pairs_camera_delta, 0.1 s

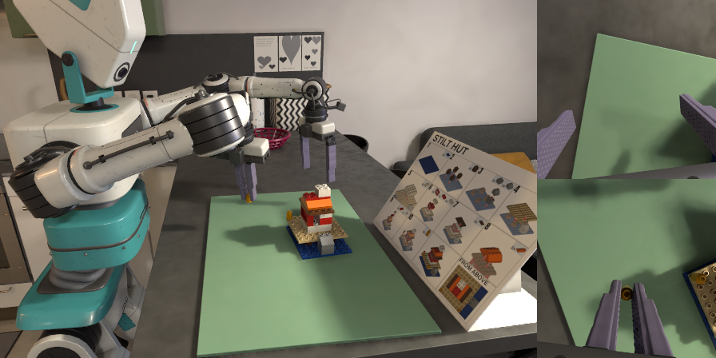R -53 42 997, 9 83 55, 93 13 -34, 14. L 157 -26 1169, 9 91 40, 45 32 -83, 128. Base. Camera 1415, -2 -93 -37

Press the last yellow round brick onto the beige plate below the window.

R: position x=+48 y=+1 z=-45 rotation rx=-0.4 ry=-0.3 rz=-0.6 grip=-14 | L: rotation rx=+0.0 ry=+0.0 rz=+0.1 grip=+1 | base forward=+0 left=+0 turn_left=+0.0
